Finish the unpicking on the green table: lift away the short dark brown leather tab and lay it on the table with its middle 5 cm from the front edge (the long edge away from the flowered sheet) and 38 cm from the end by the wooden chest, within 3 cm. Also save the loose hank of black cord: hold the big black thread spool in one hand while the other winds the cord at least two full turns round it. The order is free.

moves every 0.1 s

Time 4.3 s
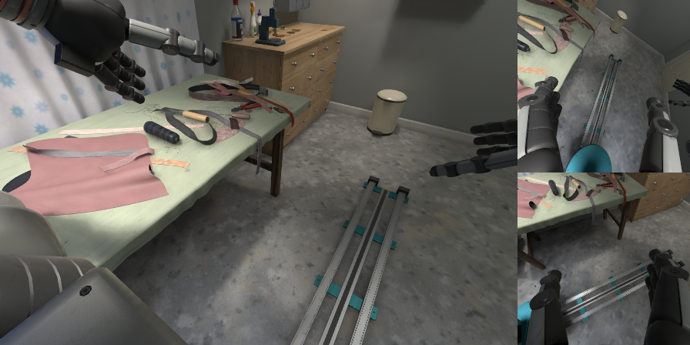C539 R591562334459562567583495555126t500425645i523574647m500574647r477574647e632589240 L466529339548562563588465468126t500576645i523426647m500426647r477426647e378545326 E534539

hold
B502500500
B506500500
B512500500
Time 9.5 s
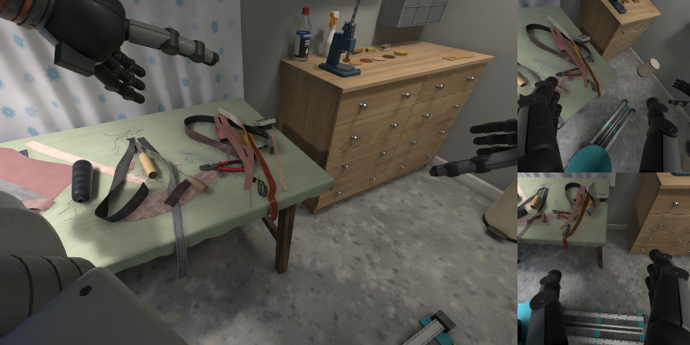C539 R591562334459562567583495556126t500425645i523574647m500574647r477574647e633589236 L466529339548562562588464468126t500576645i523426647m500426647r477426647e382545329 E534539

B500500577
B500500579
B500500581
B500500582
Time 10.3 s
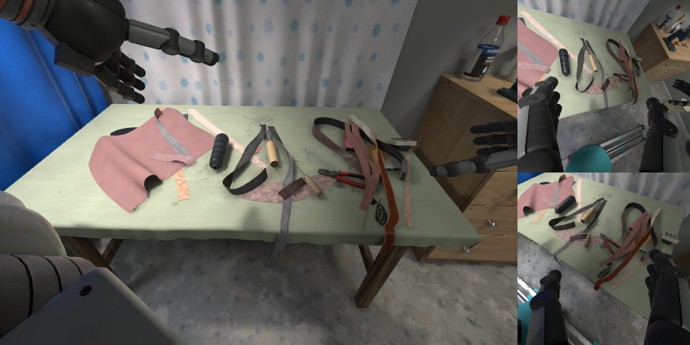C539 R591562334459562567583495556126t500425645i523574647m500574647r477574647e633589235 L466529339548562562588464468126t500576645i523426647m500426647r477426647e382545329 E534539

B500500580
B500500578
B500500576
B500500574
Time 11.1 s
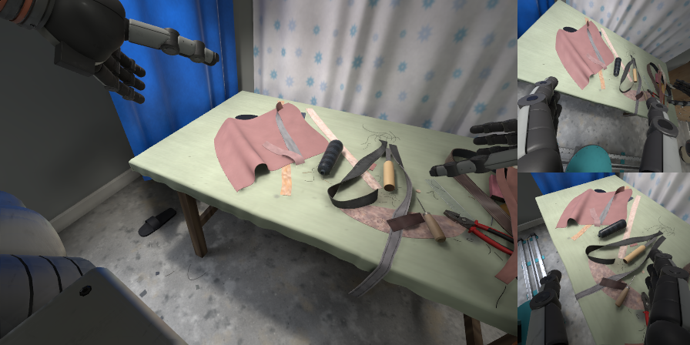C539 R591562334459562567583495556126t500425645i523574647m500574647r477574647e633589237 L466529339548562562588464468126t500576645i523426647m500426647r477426647e381545328 E534539

B500500554
B500500549
B500500544
B500500539
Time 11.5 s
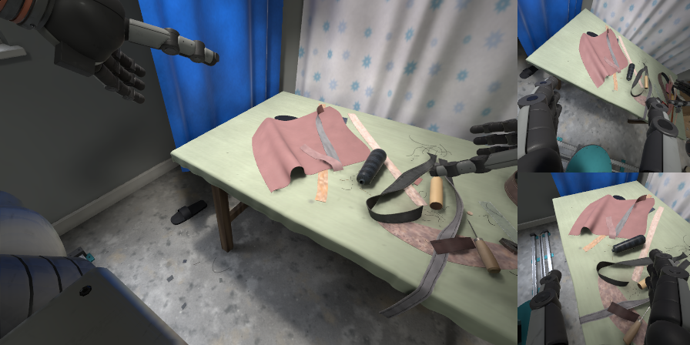C539 R591562334459562567583495556126t500425645i523574647m500574647r477574647e633589238 L466529339548562562588464468126t500576645i523426647m500426647r477426647e380545327 E534539

B500500533
B500500527
B500500521
B500500515
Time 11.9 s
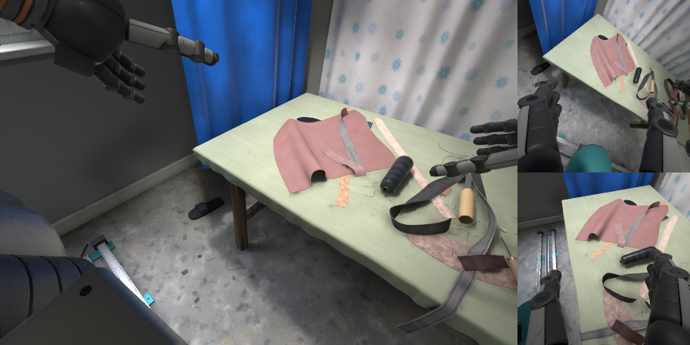C539 R591562334459562567583495555126t500425645i523574647m500574647r477574647e633589239 L466529339548562562588464468126t500576645i523426647m500426647r477426647e379545326 E534539

B500500508
hold
hold
hold
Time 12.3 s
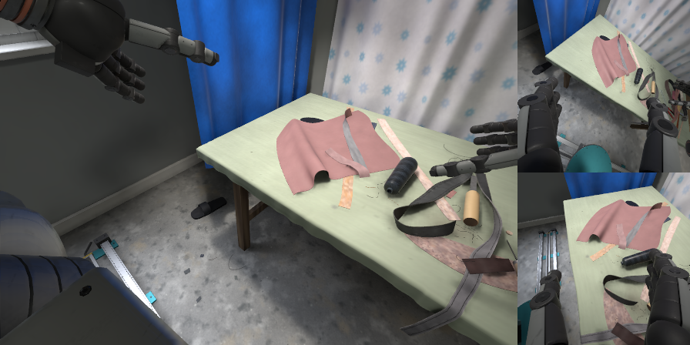C539 R591562334459562567583495555126t500425645i523574647m500574647r477574647e632589240 L466529339548562562588464468126t500576645i523426647m500426647r477426647e378545326 E534539

hold
hold
E489500
E463499
E430498
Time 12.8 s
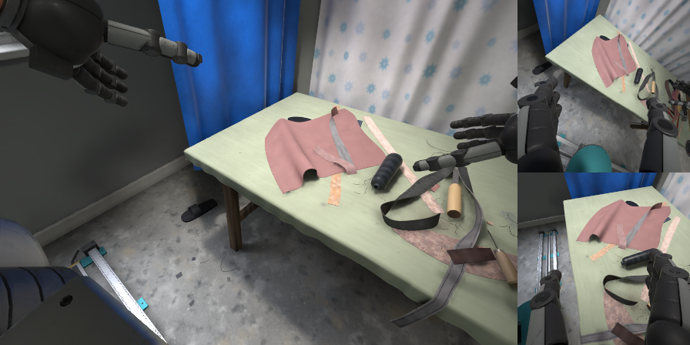C539 R581562342453562563578495563126t500425645i523574647m500574647r477574647e631589251 L457529336542562566590464476126t500576645i523426647m500426647r477426647e370545315 E529539

E400497
E381497
E378497
E392497
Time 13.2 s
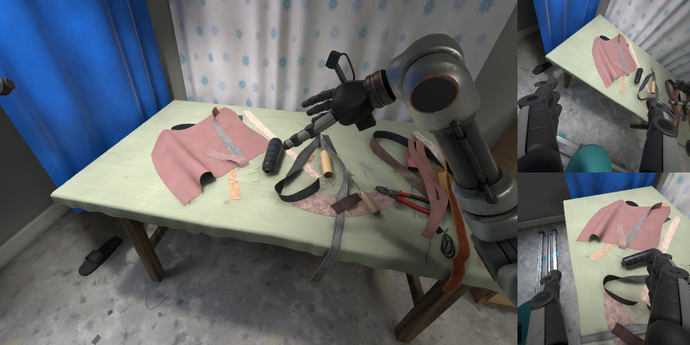C538 R515562366429562533538495592126t500425645i523574647m500574647r477574647e602590310 L409529301505562578591464522126t500576645i523426647m500426647r477426647e343545241 E500538

E421498
hold
hold
hold
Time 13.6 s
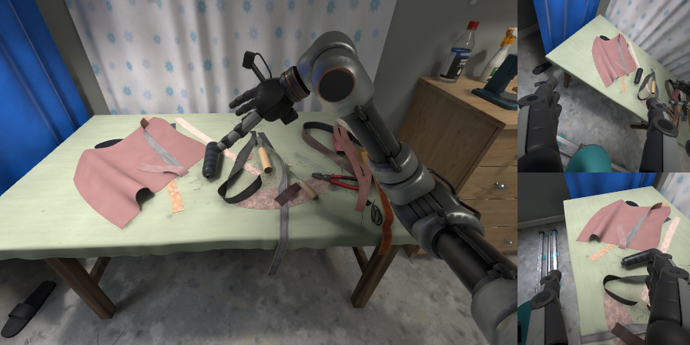C537 R485563366423562518518495598126t500425645i523574647m500574647r477574647e582590330 L395529280489562578584464541126t500576645i523426647m500426647r477426647e344545208 E488538

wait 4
Ri500501499r500501499
Ri500508497r500508497
Ri500517492r500517492
Ri500519489r500519489
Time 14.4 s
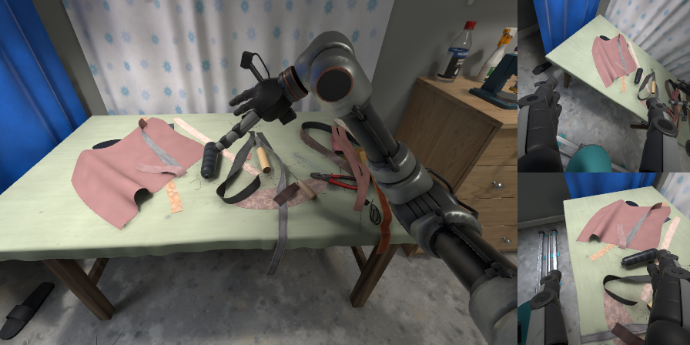C537 R485563366423562517518495598126t500425645i523585642m500574647r477585642e582590330 L395529280488562578584464541126t500576645i523426647m500426647r477426647e344545207 E488538

Ri500515490r500515490
Ri500513491r500513491
Ri500509493r500509493
Ri500506495r500506495
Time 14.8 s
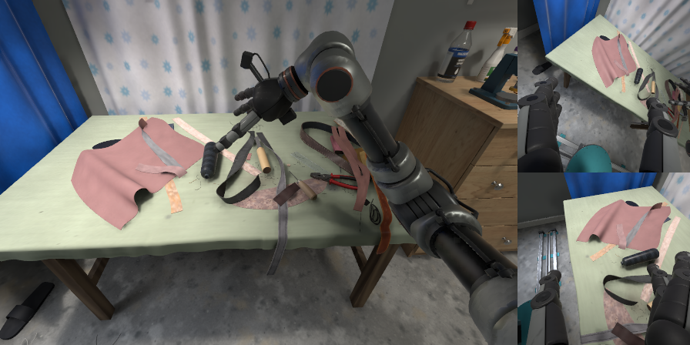C537 R485563366423562517518495598126t500424645i523600631m500574647r477600631e582590330 L395529280488562578584464541126t500576645i523426647m500426647r477426647e344545207 E488538

hold
hold
L502500501500501499500
L506501504499501496500
L510501507498502492500
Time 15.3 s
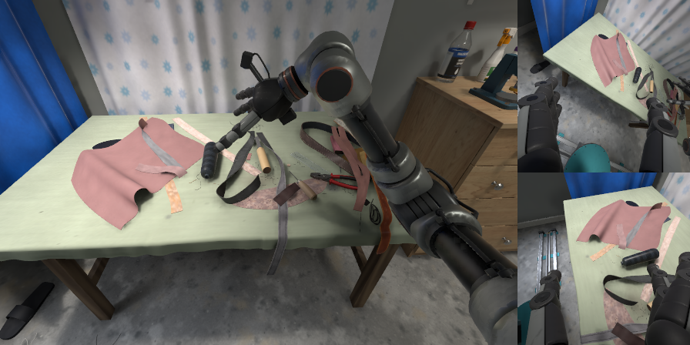C537 R485562366423562517518495598126t500424645i523602629m500574647r477602629e582590330 L396529280490562578584463540126t500576645i523426647m500426647r477426647e344545208 E488538

L515501509497503489500
L520502511497504486500
L524502513495505482500
L528501514493505478500e499501518
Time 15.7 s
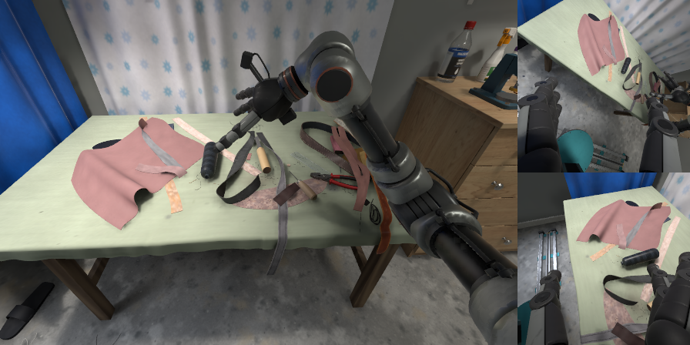C537 R485562366423562517518495598126t500424645i523602629m500574647r477602629e582590330 L405530285509567574576447538126t500576645i523426647m500426647r477426647e344544213 E488538

L531499516492505474500e500502520
L534497518490504470500e500504521
L535494519487503466500e501506525
L535491520483502463500e501508526
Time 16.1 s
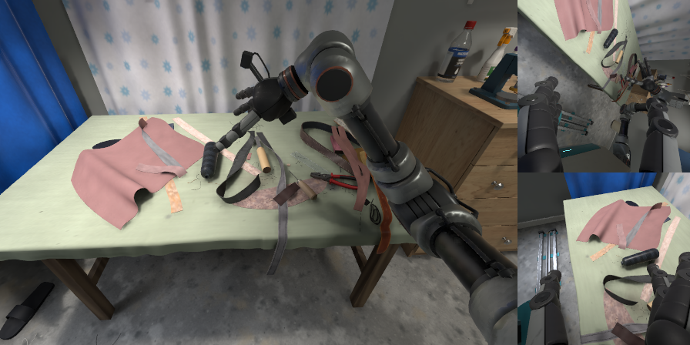C537 R485562366423562517518495598126t500424645i523602629m500574647r477602629e582590330 L421528293544566561548425546126t500576645i523426647m500426647r477426647e343545223 E488538

L533487523480501459500e502512526
L529484527476499456500e503517528
L523481533472497454500e504521529
L514480541468495451500e506526528
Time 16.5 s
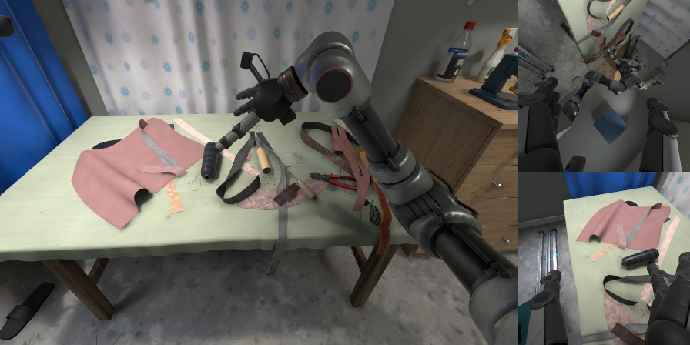C537 R485563366423562517518495598126t500424645i523602629m500574647r477602629e582590330 L435521305580543542497432574126t500576645i523426647m500426647r477426647e345552236 E488538

L503482550463494449500e507534528
L491488560459493448500e509539526
L479498572455491446500e511543523
L467510585449490441500e514547521
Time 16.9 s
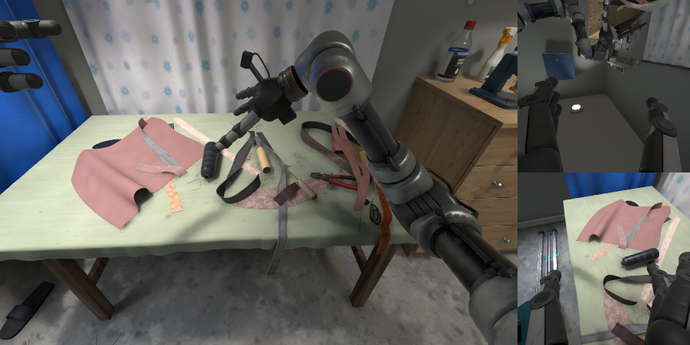C537 R485562366423562517518495598126t500424645i523602629m500574647r477602629e582590330 L432514331592496540461508592126t500576645i523426647m500426647r477426647e349568248 E488538

L462522593443490435500
L468528590443492436500
L485527578447495442500
L504524564451497449500
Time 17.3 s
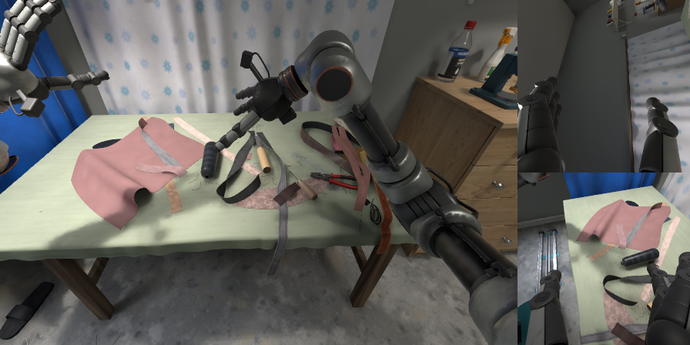C537 R485562366423562517518495598126t500424645i523602629m500574647r477602629e582589330 L418524370565465568507591540126t500576645i523426647m500426647r477426647e357584259 E488538

L520524552454498456500
L530527543456498462500
L533532534457497468500
L532538525458494472500
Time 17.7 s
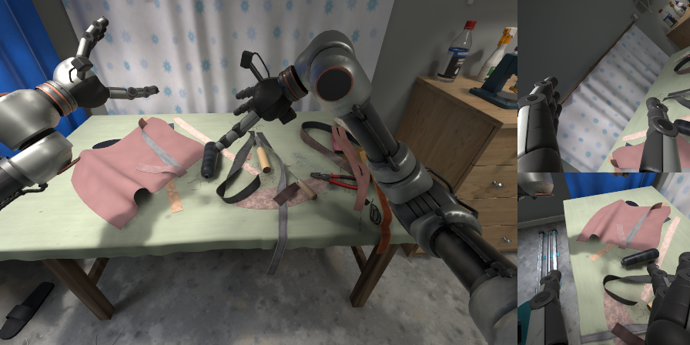C537 R485562366423562517518495598126t500424645i523602629m500574647r477602629e582589330 L428537390546486588562576480126t500576645i523426647m500426647r477426647e364580271 E488538

L528542517460491476500e516488523
L523545510462489480500e514486520
L516545503464486484500e512485517
L509544497467484487500e510486514
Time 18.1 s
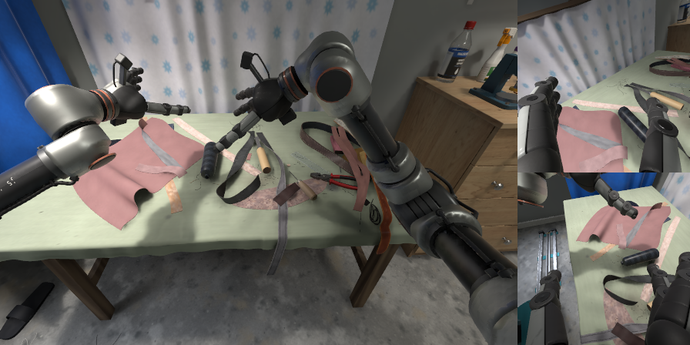C537 R485563366423562517518495598126t500424645i523602629m500574647r477602629e582590330 L438559396532525591586532460126t500576645i523426647m500426647r477426647e370576280 E488538

L505540493471483489500e509487512
L502535491475483492500e509488511
L500531489478483495500e509489510
L498527487481484496500e508490509
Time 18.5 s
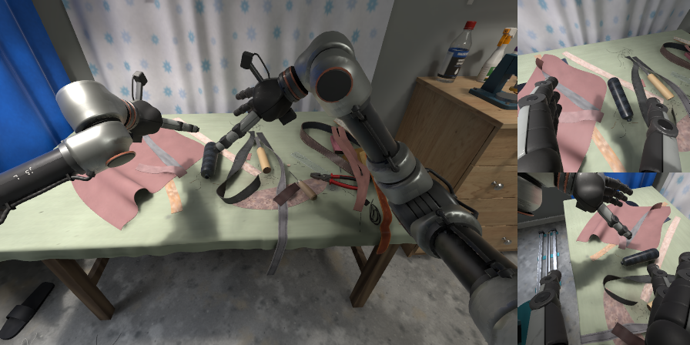C537 R485563366423562517518495598126t500424645i523602629m500574647r477602629e582590330 L439576391515556581597506478126t500576645i523426647m500426647r477426647e374571285 E488538

L497521487484486498500e506490507
L496517488487488499500e506491507
L497513489490490499500e505494505
L498510491493492500500e504495504
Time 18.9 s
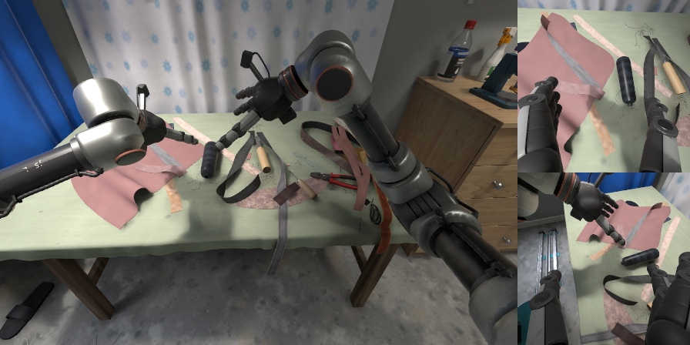C537 R485562366423562517518495598126t500424645i523602629m500574647r477602629e582590330 L437584386503571570600500496126t500576645i523426647m500426647r477426647e376568288 E488538

L499506494495494501500e504498503
L499503497497497500500e502498502
hold
hold
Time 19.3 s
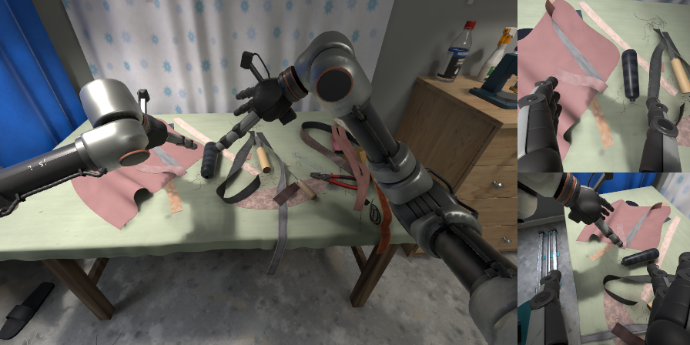C537 R485562366423562517518495598126t500424645i523602629m500574647r477602629e582590330 L437586384499574567600500502126t500576645i523426647m500426647r477426647e377567289 E488538

hold
hold
hold
R499499502501500500500
R498498505503501501500
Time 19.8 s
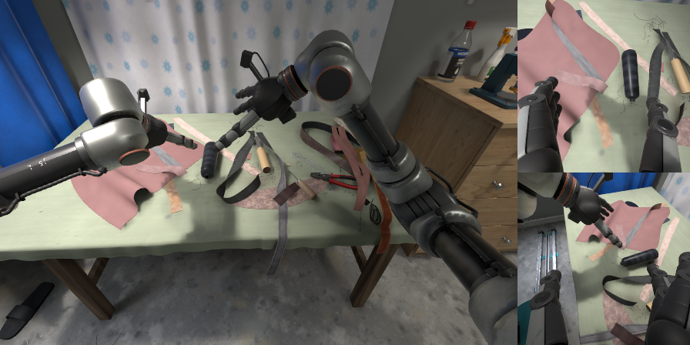C537 R485562366423561518518494598126t500424645i523602629m500574647r477602629e582589330 L437586384499574567600500502126t500576645i523426647m500426647r477426647e377567289 E488538

R496495509506503502500e502495501
R494492514509504502500e502492502
R492489518512505503500e503492502
R491486521515505504500e504492502
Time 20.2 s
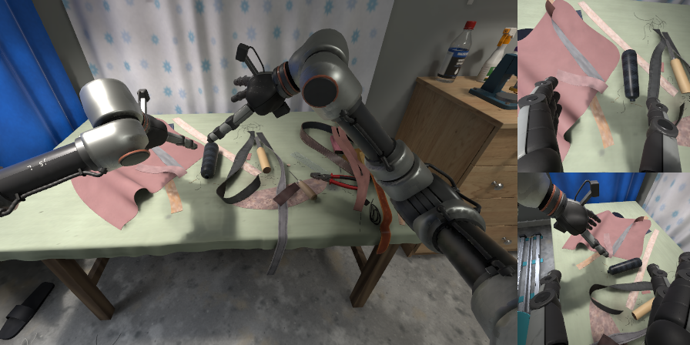C537 R482558373423555532525480595126t500424645i523602629m500574647r477602629e583587331 L437586384499574567600500502126t500576645i523426647m500426647r477426647e377567289 E488538

R491481524519505504500e504491502
R491477525524505504500e505490502
R492472524528504504500e507491501
R492468521531502504500e507490501
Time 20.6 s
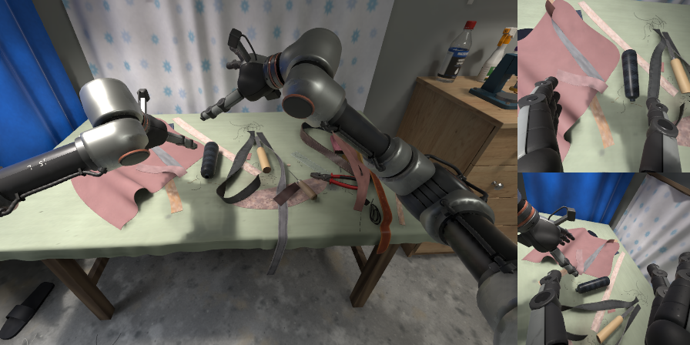C537 R478546385423533554532448579126t500424645i523602629m500574647r477602629e585582332 L437586384499574567600500502126t500576645i523426647m500426647r477426647e377567289 E488538

R491464515536500503500e509490500
R490463506540498502500e509490500
R488465495543495499500e511491499
R485472483546492495500e510491499
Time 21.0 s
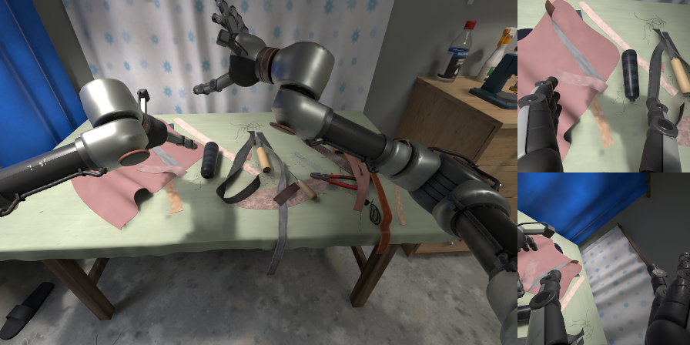C537 R472530386419497559528411535126t500424645i523602629m500574647r477602629e589576332 L437586384499574567600500502126t500576645i523426647m500426647r477426647e377567289 E488538

R481482470548489491500e512492498
R477498457549485487500e512490498
R476518448549481483500e514490497
R477540441549478478500e513490497
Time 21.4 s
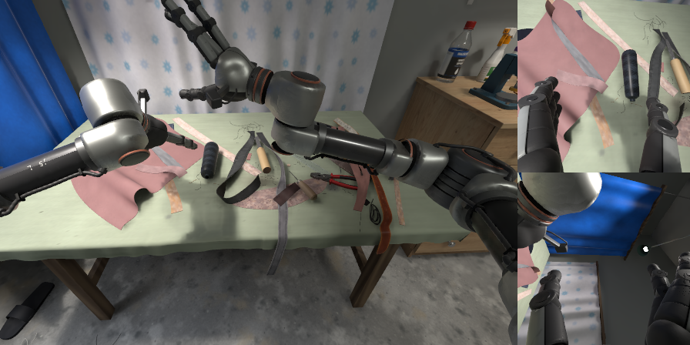C537 R462532365406483529507406467126t500424645i523602629m500574647r477602629e594572331 L437586384499574567600500502126t500576645i523426647m500426647r477426647e377567289 E488538

R482562440548475473500e510488498
R490578441547472469500e508483499
R500588448546471466500e503480501
R511588457546469465500e497478503
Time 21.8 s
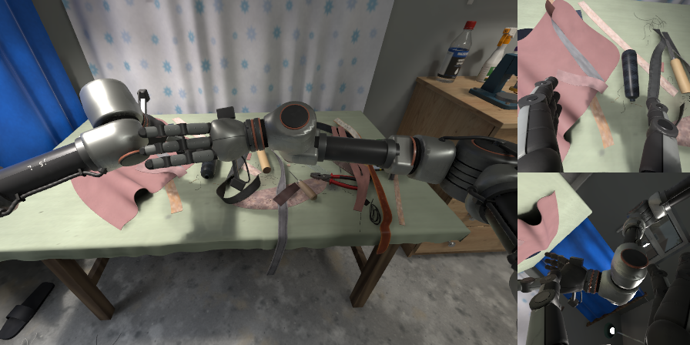C537 R459568339403523489499453412126t500424645i523602629m500574647r477602629e597565331 L437586384499574567600500502126t500576645i523426647m500426647r477426647e377567289 E488538

R521582472545468463500e490474504
R528570489544469463500e485470507
R532556506542470463500e479466507 Le501501501
R536540521540472463500e476464506
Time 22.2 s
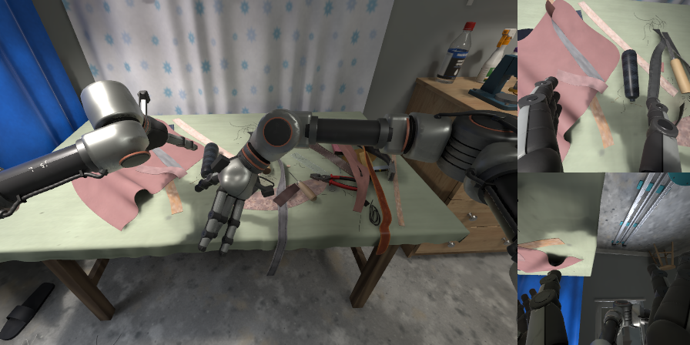C537 R473598337439578486533510406126t500424645i523602629m500574647r477602629e592554333 L437587384499574567600500502126t500576645i523426647m500426647r477426647e377567289 E488538

R539525533536476463500e476467504
R542511541532481464500e477472503
R544502544527486465500e479477502
R544495543523490467500e484478500
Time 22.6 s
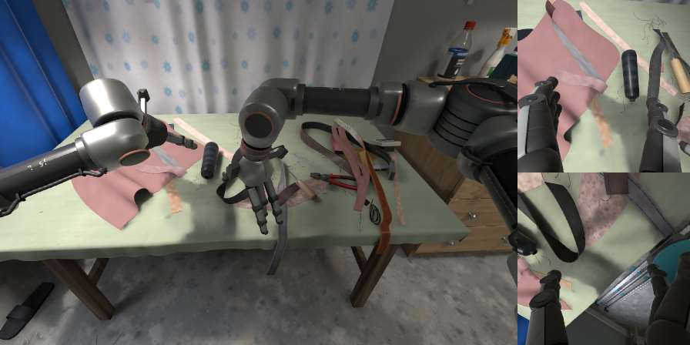C537 R493603356486598517566522428126t500424645i523602629m500574647r477602629e584543334 L437586384499574567600500502126t500576645i523426647m500426647r477426647e377567289 E488538

R543490540519494469500e486484500
R542487535515497472500e489488500
R538486528512500476500e493489499
R533486522509501480500e495492499
